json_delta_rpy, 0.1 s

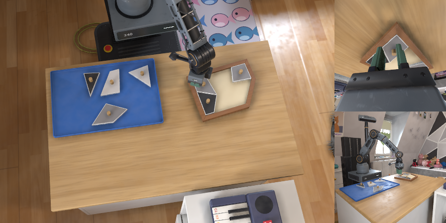R 467 161 67, 0 0 -100, -88 47 0, 29. Camera 1092 -88 1420, -36 8 -93, 20 98 1

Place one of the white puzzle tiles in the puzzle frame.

{"arm": {"position": {"x": -5.3, "y": -22.4, "z": 1.9}}}
